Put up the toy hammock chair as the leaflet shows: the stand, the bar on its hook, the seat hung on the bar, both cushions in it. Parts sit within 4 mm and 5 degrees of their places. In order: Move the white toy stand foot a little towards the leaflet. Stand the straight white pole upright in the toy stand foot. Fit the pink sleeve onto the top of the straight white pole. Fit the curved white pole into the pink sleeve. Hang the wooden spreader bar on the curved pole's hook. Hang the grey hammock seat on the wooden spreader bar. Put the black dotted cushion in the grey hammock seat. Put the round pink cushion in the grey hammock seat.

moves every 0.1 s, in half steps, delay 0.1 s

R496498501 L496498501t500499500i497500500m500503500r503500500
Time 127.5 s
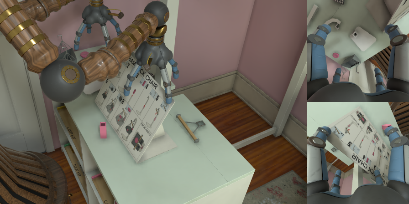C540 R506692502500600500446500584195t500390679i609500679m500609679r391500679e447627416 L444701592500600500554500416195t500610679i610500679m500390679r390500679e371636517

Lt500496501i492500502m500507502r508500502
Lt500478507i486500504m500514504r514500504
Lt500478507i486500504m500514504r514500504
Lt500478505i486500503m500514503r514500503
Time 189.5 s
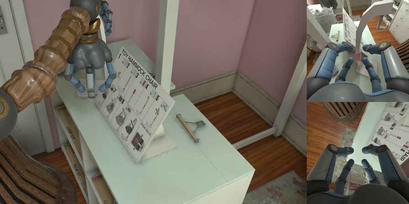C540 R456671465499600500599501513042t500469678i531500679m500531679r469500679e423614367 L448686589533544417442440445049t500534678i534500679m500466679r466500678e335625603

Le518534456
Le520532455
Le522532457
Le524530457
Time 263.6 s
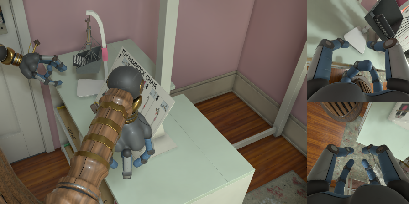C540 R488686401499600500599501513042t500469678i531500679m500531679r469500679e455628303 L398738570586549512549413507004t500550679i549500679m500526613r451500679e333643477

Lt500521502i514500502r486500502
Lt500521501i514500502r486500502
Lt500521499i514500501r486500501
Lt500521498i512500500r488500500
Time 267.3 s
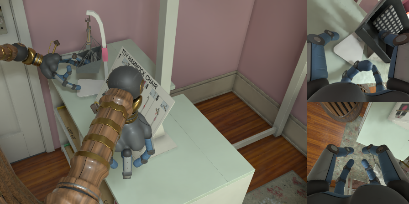C540 R488686401499600500599501513042t500469678i531500679m500531679r469500679e455629303 L420740573585551512550414507047t500592679i584500679m500526613r416500679e339647480

L510500500
hold
hold
hold
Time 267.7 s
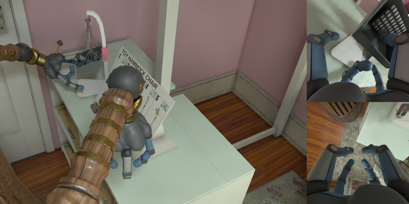C540 R488686401499600500599501513042t500469678i531500679m500531679r469500679e455629303 L422740573585551512550414507046t500591679i584500679m500526613r416500679e340648481

hold
L500498500
hold
L500498500498502500500
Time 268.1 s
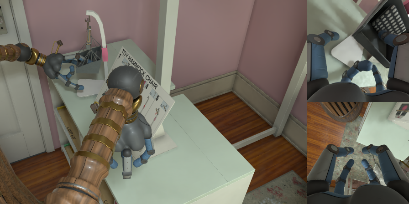C540 R488686401499600500599501513042t500469678i531500679m500531679r469500679e455629303 L423740573585551512550414506046t500591679i584500679m500526613r416500679e340648481

hold
L498500498500500500500
hold
L500498498
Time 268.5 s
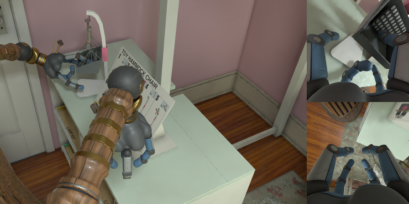C540 R488686401499600500599501513042t500469678i531500679m500531679r469500679e455629303 L423740573585551512550414507046t500591679i584500679m500526613r416500679e340648481

hold
L493496497
L485494497
L477492496500500502500
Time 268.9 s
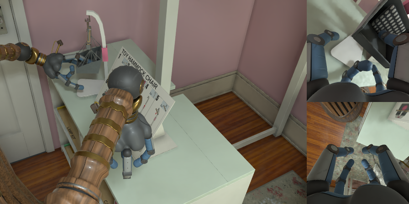C540 R488686401499600500599501513042t500469678i531500679m500531679r469500679e455629303 L422740573585551512551414507046t500591679i584500679m500526613r416500679e339647481

L469486496501500504500
L456472494499500506500
L445460492498500511500
L437452490498500513500
